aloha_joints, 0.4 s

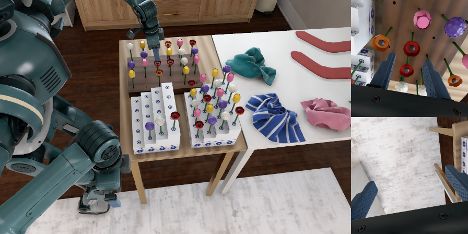R joints -7 98 26 125 -72 100 -141, 315 -363 318, 0 0 -100, 0 100 0, 110. L joints 92 55 -96 111 -97 81 -123, 458 233 192, 14 -1 -99, -1 100 -1, 45. Torso joints 401. Base. Camera 418 -599 945, 9 55 -83, 99 -11 3
[1.606, 0.959, -1.673, 1.938, -1.694, 1.411, -2.138, 0.40, -0.130, 1.713, 0.461, 2.185, -1.261, 1.751, -2.458, 1.00, 0.401, 0.000, 0.000, 0.000]

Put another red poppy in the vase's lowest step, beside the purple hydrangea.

[1.587, 0.964, -1.682, 1.921, -1.712, 1.392, -2.155, 0.41, -0.131, 1.714, 0.461, 2.185, -1.261, 1.751, -2.458, 1.00, 0.401, 0.000, 0.000, 0.000]
